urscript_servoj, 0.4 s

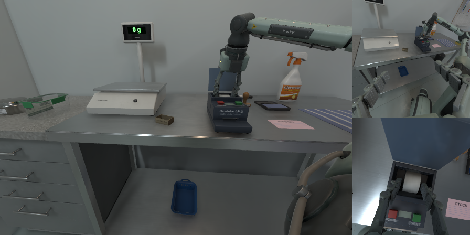R joints 20 115 -2 98 -79 91 49, 434 -575 996, 25 -25 -93, -70 -71 0, 55. L joints 80 44 -17 125 -68 82 38, 371 53 1145, 25 -88 -41, -85 -40 35, 116. Torso joints 226. Camera 139 -60 1123, 70 -60 -38, -65 -76 0
servoj([0.3531, 2.0080, -0.0367, 1.7114, -1.3853, 1.5960, 0.8531]) # right
rq_move(133) # right
servoj([1.4008, 0.7612, -0.2919, 2.1835, -1.1893, 1.4350, 0.6621]) # left
rq_move(0) # left
set_torso([0.226])

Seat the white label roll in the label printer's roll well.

servoj([0.4037, 2.0877, 0.0555, 1.7231, -1.3162, 1.6893, 0.8679]) # right
servoj([1.3987, 0.7622, -0.2908, 2.1865, -1.1894, 1.4340, 0.6625]) # left
set_torso([0.227])
